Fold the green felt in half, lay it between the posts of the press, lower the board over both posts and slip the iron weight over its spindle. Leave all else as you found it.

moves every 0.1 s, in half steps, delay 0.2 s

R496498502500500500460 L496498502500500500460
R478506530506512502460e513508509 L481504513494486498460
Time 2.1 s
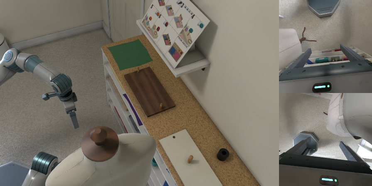C553 R426789331500600500544500410128e391743257 L423793424500600500456500590128e354740473

R448516578513532507460e521502520 L456514529483466493460
R427526617521550510460e530506528 L432522545475448488460
R419530638527564514460e532504531 L419526556467438485466
R425532639531572516481e526504526 L413528557465434487500
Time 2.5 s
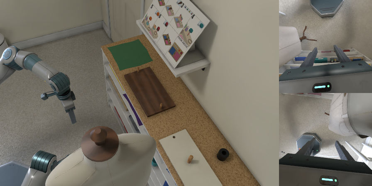C553 R422791337498600504536504407074e392743258 L419794426502600496447504585059e352740477

R437534634535576519500e516498521 L413528555465432487500
R448534630537578519500e511494519 L413528555465432487500
R454534631539580519500e508488523 L413528557465432487500
R456532631539580519500e508480529 L413526559463432487500
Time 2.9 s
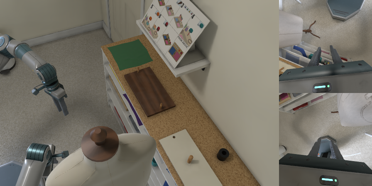C553 R412796359496598521497521402040e396743263 L407799436514597481422523559040e335742500

R460534631537580519500e517484535 L415526562463432487500
R462532627537578517500e520482548 L417526562465432487500
R464532624537576517500e517468560 L421526560467434487500
R467528614535572515500e506448571 L425524556469440488500
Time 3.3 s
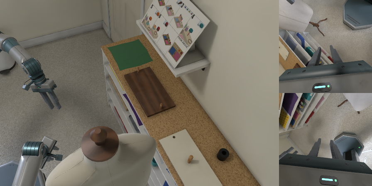C553 R406802380501592540454536419040e397739267 L394803446531591471409537520040e312748519

R468526602533564515500e498436580 L432520551471446490500
R471522592529558514500e491430590 L436518547475450490500
R476518574525546512500e489440583 L449514538479460492500
R484510549e493462558 L468510524486474495500
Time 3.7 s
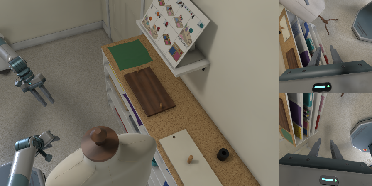C553 R401807398513584553425543450040e399732278 L383807455547583469412544483040e289755529

R490504523510514505500
hold
L498498498
hold
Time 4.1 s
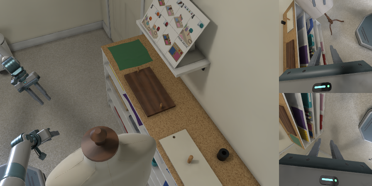C553 R399809406518580557417544466040e398725288 L378809459554579470417544467040e276761533

hold
hold
hold
R498498498 L498496498
hold
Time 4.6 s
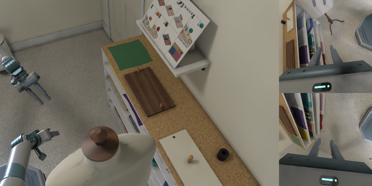C553 R399809406518579558416543467040e398725288 L378809459553579470417544467040e276761533

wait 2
R498498498
B502506500
B506517500
B511531501
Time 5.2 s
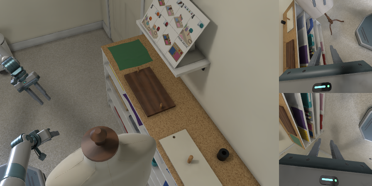C553 R399809406518579558416544467040e398725288 L378809459553579470417544467040e276761533

B514542501
B517551501
L496498502500500500500 B519556501
B520559501
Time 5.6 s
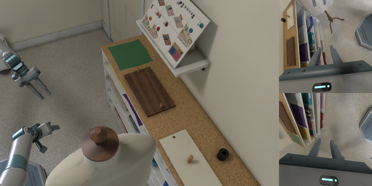C553 R398809418518579558416543467040e396725301 L376809471553579471417544467040e274761545

L498498498 B520558501
B519553501
B516545502
B512536501
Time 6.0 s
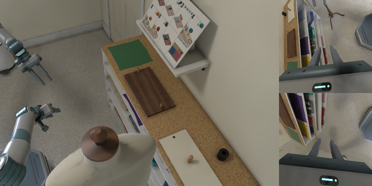C553 R394809444518579558416543466040e393725327 L372809498553579471417544466040e270761571

R499498492 B508524501
B504511500
B503503500
B508502500
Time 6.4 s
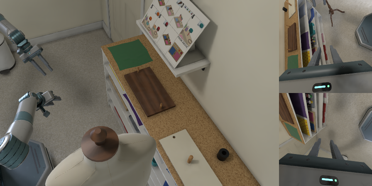C553 R391809462518580558417543466040e391725343 L370809515554579471417544466040e268761587

B516505500
B524509500
B531512500
B537514500
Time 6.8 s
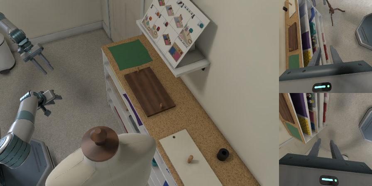C553 R393808463518579558417544466040e393725347 L372808517554579471417544466040e270761590

B542516500
B547518499
B552519499
B556521500
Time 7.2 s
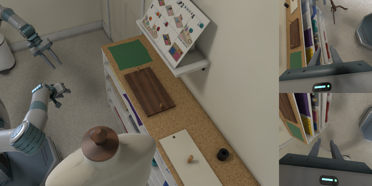C553 R405809476518579558417544466040e405725359 L383809530554579471417544466040e281761603

B559522500
B562523500
B564524500
B565525500
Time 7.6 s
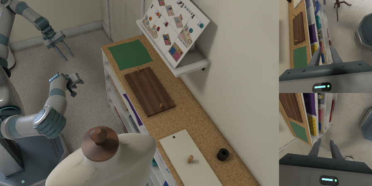C553 R422809495518579558417544466040e422725377 L401809548554579471417544466040e299761621

B566525499
B566525499
B564524500
B561523500
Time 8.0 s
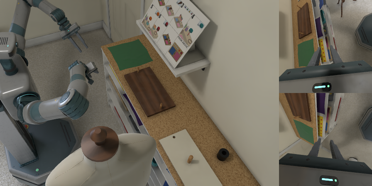C553 R442809517518579558417544466040e442725399 L421809570554579471417544466040e319761643

B559522500
B556521500
B551519500
B546517500
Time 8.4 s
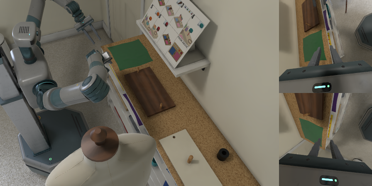C553 R462809537518580558416543466040e461725420 L440809591553579471417544466040e338761664

B541515500
B535513500
B529511499
B523509499
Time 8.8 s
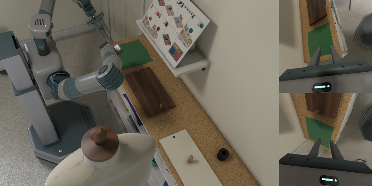C553 R477809553518580558416543466040e476725436 L455809607553579471417544466040e353761680

B515506500
B508503501
hold
hold
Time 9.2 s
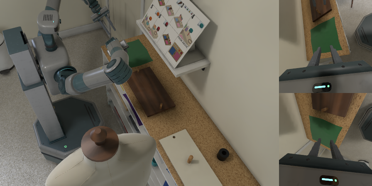C553 R484809561518580558416543466040e483725443 L463809615553579471417544467040e361761688

hold
hold
hold
hold
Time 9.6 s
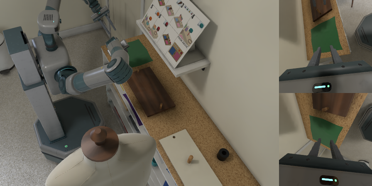C553 R484809561518579558417544466040e484725444 L463809615554579471417544467040e361761688

hold
R513522507498500506500e535534511 L514522503498500506500
R531546516495498512500e558556523 L532546506495498512500
R544566524493498515500 L545566512493498515500
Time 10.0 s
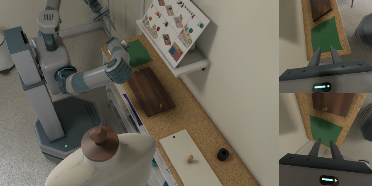C553 R484809562518579558416543466040e484725444 L463809615553579471417544466040e361761688

R550572526493498517500 L553572512493498517500
R548574526493498517500 L551572512493498517500
R548572526493498517500 L549572512493498517500
R548574526493498517500 L549574512493496517500
